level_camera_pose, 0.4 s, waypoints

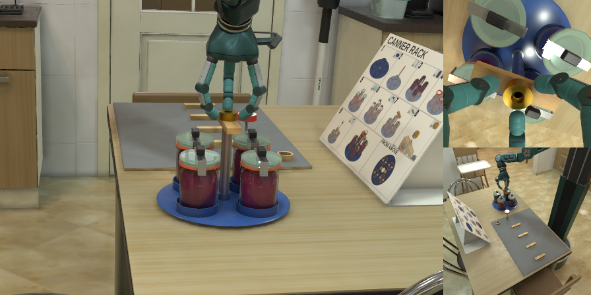R 30 331 1279, 0 100 0, 4 0 -100, 43, tips 0 -30 152, 26 15 152, -25 15 152. Base. Camera 509, 2 30 95, 100 -5 0
R507583570500600500504500400043t500500500i500500500m500500500 B500500500

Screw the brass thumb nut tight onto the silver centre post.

R508583570500600500501500400013t500511498i488493497m512493497
